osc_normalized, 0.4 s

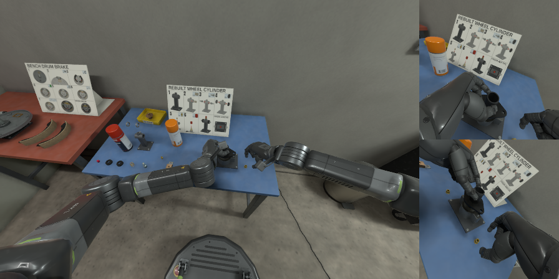R 510 -124 62, 3 11 -99, 86 51 8, 26, tips 15 18 124, 15 75 126, 6 44 74, -10 40 66, -22 39 59. L 536 -1 103, 48 -61 -63, -79 -61 -1, 15, tips 15 -25 124, 15 -65 125, 6 -45 63, -10 -43 56, -22 -42 51. Base. Head 7 40. Camera 161 9 612, 63 9 -77, 12 -99 -2

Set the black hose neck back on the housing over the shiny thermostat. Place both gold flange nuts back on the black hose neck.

[0.004, 0.049, -0.096, -0.150, 0.013, 0.262, 0.44, 0.000, 0.000, 0.000, 0.000, 0.000, 0.000, 0.000, 0.000, 0.000, 0.000, 0.000, 0.000, 0.000, 0.000, 0.000, 0.000, 0.000, 0.000, 0.000, 0.000, 0.000, 1.00, 0.000, 0.000, 0.000, 0.000, 0.000, 0.000, 0.000, 0.000, 0.000, 0.000, 0.000, 0.000, 0.000, 0.000, 0.000, 0.000, 0.000, 0.000, 0.000, 0.000]
